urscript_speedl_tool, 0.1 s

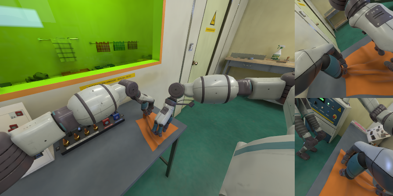R 86 474 387, -2 100 -1, -75 -1 -67, 21, tips 22 37 153, 30 79 155, 6 79 155. L -1 446 523, 0 100 0, -74 0 -67, 0, tips 21 -49 152, 30 -67 154, 6 -66 153. Base. Head -42 32. Camera 507, 0 53 85, 100 0 0

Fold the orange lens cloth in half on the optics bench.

speedl(in_tool([-0.008, 0.006, 0.005, 0.00, 0.00, 0.00]), a=5) # right
rq_move(210) # right
set_thumb([0.000, 0.000, 0.000]) # right
set_index([0.000, 0.000, 0.000]) # right
set_middle([0.000, 0.000, 0.000]) # right
speedl(in_tool([0.000, 0.000, 0.000, 0.00, 0.00, 0.00]), a=5) # left
rq_move(255) # left
set_thumb([0.000, 0.000, 0.000]) # left
set_index([0.000, 0.000, 0.000]) # left
set_middle([0.000, 0.000, 0.000]) # left
set_base([0.000, 0.000, 0.00])
set_head([0.00, 0.00])
